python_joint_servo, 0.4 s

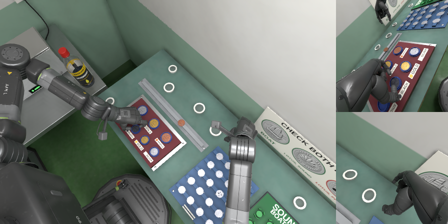R joints 72 29 -68 72 60 -56 37, 644 -112 82, -4 24 -97, 99 16 0, 48, tips 15 4 124, 15 90 124, 6 43 74, -10 40 66, -21 39 59. L joints 92 64 -118 131 38 -42 62, 368 173 32, -4 -6 -100, -86 50 0, 20, tips 17 -22 107, 17 -69 108, 6 -44 68, -10 -41 61, -22 -40 55. Torso joints 279. Base. Camera 337 -203 911, 19 35 -92, 76 -64 -9
right.servo_j([1.248, 0.507, -1.189, 1.261, 1.046, -0.976, 0.640])
right.gripper.move(0.048)
right.move_thumb(0.015, 0.004, 0.124)
right.move_index(0.015, 0.090, 0.124)
right.move_middle(0.006, 0.043, 0.074)
right.move_ring(-0.010, 0.040, 0.066)
right.move_little(-0.021, 0.039, 0.059)
left.servo_j([1.612, 1.114, -2.067, 2.293, 0.660, -0.732, 1.074])
left.gripper.move(0.020)
left.move_thumb(0.017, -0.022, 0.107)
left.move_index(0.017, -0.069, 0.108)
left.move_middle(0.006, -0.044, 0.068)
left.move_ring(-0.010, -0.041, 0.061)
left.move_little(-0.022, -0.040, 0.055)
torso.move(0.279)
base.move(0.000, 0.000, 0.000)

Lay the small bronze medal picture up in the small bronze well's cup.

right.servo_j([1.248, 0.506, -1.189, 1.260, 1.046, -0.976, 0.639])
right.move_thumb(0.015, 0.004, 0.123)
left.servo_j([1.656, 0.850, -1.982, 2.109, 0.765, -0.853, 1.207])
left.gripper.move(0.031)
left.move_thumb(0.016, -0.015, 0.108)
left.move_index(0.016, -0.079, 0.108)
left.move_middle(0.006, -0.044, 0.074)
left.move_ring(-0.010, -0.040, 0.064)
left.move_little(-0.021, -0.039, 0.058)
